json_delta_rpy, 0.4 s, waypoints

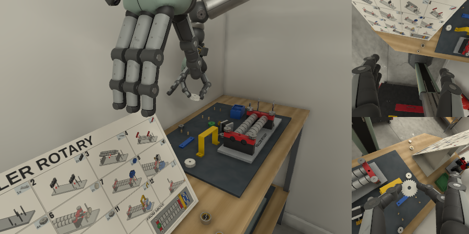R 568 -113 233, -31 58 -75, 60 73 32, 30, tips 0 -27 145, 23 87 141, 0 21 146, -23 84 143. L 398 258 392, 0 -1 -100, 0 -100 1, 126, tips 0 76 145, 23 -74 147, 0 -74 147, -23 -74 147. Base. Camera 227 489 473, 52 -74 -43, -83 -55 -6

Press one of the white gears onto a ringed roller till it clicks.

{"right": {"position": {"x": -51.3, "y": -81.7, "z": 1.1}, "rotation": {"roll": 6.0, "pitch": -25.6, "yaw": 18.0}, "grip": 0.11, "thumb": {"thumb_x": 0.0, "thumb_y": 17.0, "thumb_z": -4.9}, "index": {"index_x": 0.0, "index_y": 1.0, "index_z": -1.7}, "middle": {"middle_x": 0.0, "middle_y": -26.5, "middle_z": -11.4}, "ring": {"ring_x": 0.0, "ring_y": 4.0, "ring_z": -3.3}}, "left": {"position": {"x": -0.4, "y": -10.8, "z": 0.1}, "rotation": {"roll": 0.1, "pitch": 0.0, "yaw": 0.0}}, "base": {"forward": 0.0, "left": 0.1, "turn_left": 0.0}}
